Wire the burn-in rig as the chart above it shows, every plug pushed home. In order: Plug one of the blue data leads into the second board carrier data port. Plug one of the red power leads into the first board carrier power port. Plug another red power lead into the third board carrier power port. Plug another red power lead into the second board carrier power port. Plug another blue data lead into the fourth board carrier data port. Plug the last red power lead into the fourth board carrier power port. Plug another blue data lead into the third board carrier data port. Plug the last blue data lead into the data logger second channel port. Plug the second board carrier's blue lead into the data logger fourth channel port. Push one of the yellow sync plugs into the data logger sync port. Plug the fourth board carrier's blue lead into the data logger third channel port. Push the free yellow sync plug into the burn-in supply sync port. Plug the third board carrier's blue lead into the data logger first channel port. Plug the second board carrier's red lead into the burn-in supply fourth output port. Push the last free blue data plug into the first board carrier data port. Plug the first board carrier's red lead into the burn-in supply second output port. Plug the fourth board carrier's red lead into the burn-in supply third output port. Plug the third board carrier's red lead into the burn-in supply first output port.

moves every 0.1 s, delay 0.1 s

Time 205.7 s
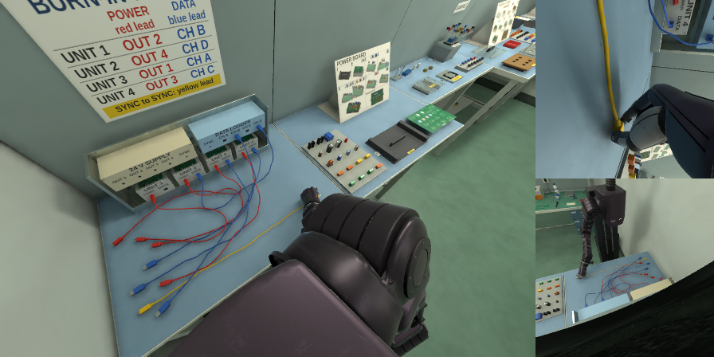C555 R549664340562567541445500583001t513529604i514549606m505537560r492533553l482533548e563616245 E455555

R499494500m500500497r500500498l500500498e507497503
R499486500r500500498e516492507
R499477500m500500497r500500498l500500498e519490508
R498466500e519489507
R496455501500499499500i500483493m500500498r500500498l500501498
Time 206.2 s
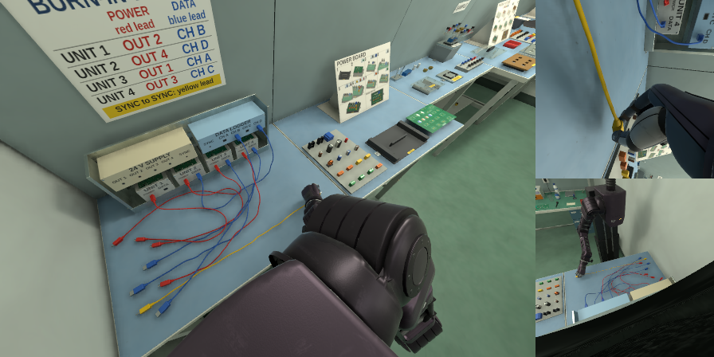C555 R549654340562567541445500583001t512530604i516550606m505537556r492533551l482533545e570612247 E455555

R488455503499494499500t503515495m500500498r500500498
R475465507498488498500
R467477510498484498500
R464487511498482498500i503484494m500501498r500501499l500501499
R463492511498481498500
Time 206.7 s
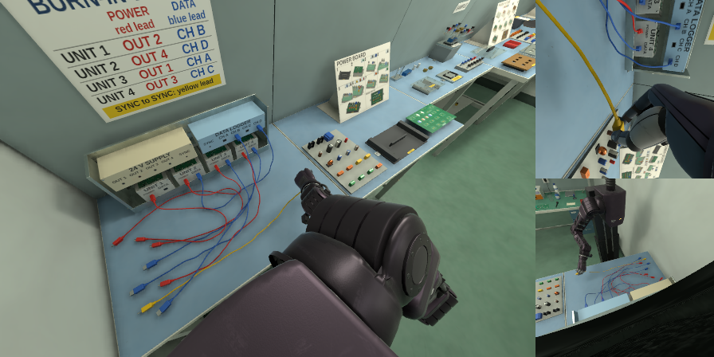C555 R538638343555567550430504571001t513529605i513549606m505537554r492533549l482534544e577609256 E455555

R463493510498481498500
R463492509498481498500
R463492508498481497500t503516494r500501499
R463492506498481497500
R462492505498481498500
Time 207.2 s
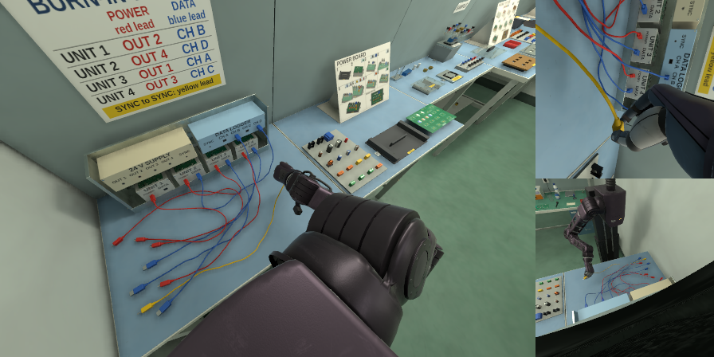C555 R516634349536567565409511540002t513529605i514549606m505538552r492535548l482535543e579605279 E455555

R462492504498481498500
R463491502498481497500
R463491502499481497500r499501499
R462491502499481498500
R462491502499481498500
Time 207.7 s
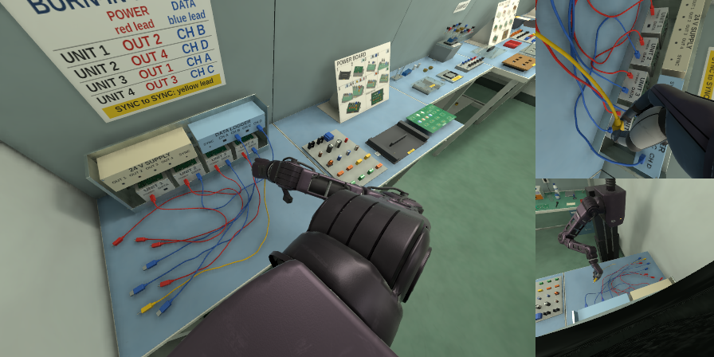C555 R495629351515567573401516506002t513529604i514550606m505538552r491536547l482535543e574600299 E455555

R463491502499482497500
R462491503499481497500
R463491504500481497500
R463491505500481498500
R462491506500481498500
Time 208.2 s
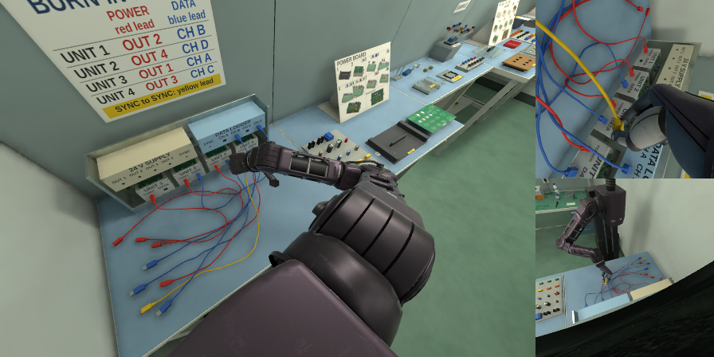C555 R475624353494567574406522472002t514529604i514550606m505538552r491536547l482535543e563596315 E455555

R461492508500481497500
R460494511500481497500
R464497515500485498500
R472502519500491499500
R481505518
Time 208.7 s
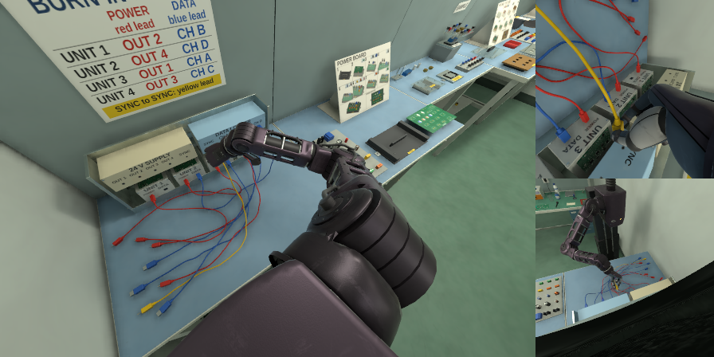C555 R456623360477568570419526447002t514529604i514550606m505538552r491536547l482535543e546594324 E455555

R488505514
R493503508
hold
hold
hold
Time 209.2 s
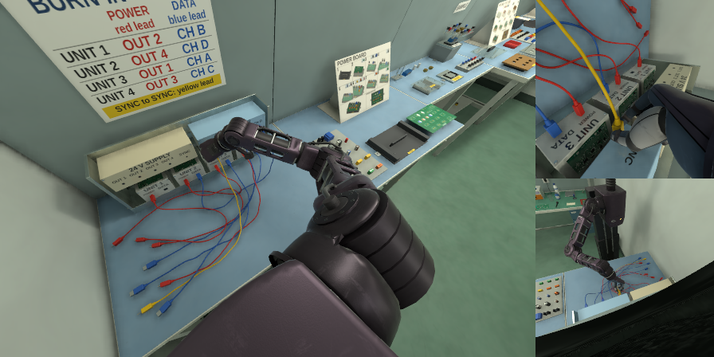C555 R453624365476568570419526447002t514529604i514550606m505538552r491536547l482535543e542595325 E455555

hold
hold
R501499498
hold
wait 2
R499498500501498500500t501515495
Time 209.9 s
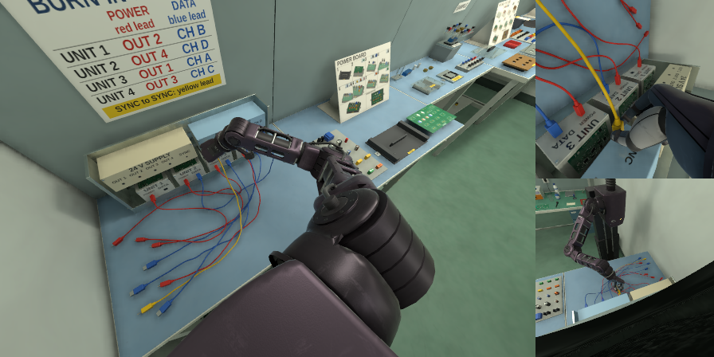C555 R453624364476568570419526447002t514529604i514550606m505538552r491536547l482535543e542595325 E455555

R499497501501496501500
hold
R499498500500498500500
hold
hold
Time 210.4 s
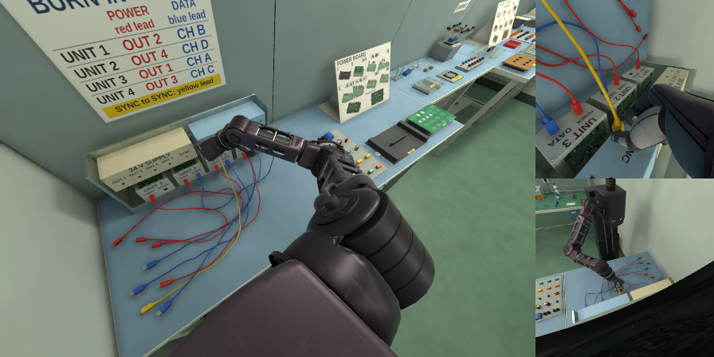C555 R453623365472567569422526444002t513529605i514549606m505538552r491536547l482535543e542594326 E455555

hold
R500500499
R499501500
R499501501
R498500501
R497499501
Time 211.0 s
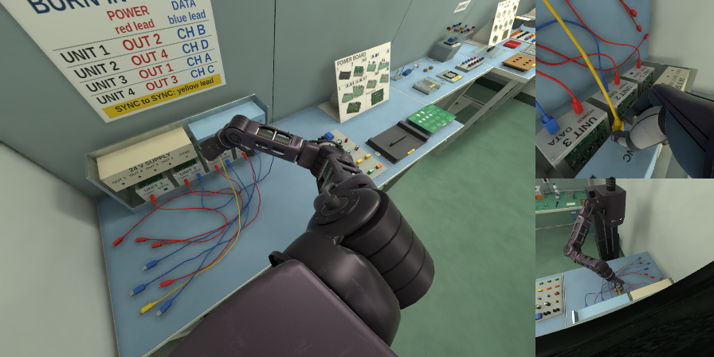C555 R452624366473567569422526444002t513529605i514549606m505538552r491536547l482535543e542594326 E455555

R497499502
R497499503502502501500
R497499503503503502500
R497499502503503502500
R498500502
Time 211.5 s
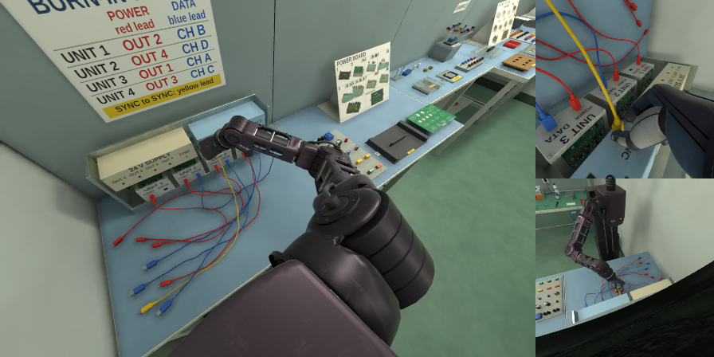C555 R451624367473565572419526447002t514529605i514549606m505538552r491536547l482535543e541595326 E455555

hold
R499500502500500500500
hold
hold
R498500503t501518493i503480491
R498500505t503527487i505472485m500500501
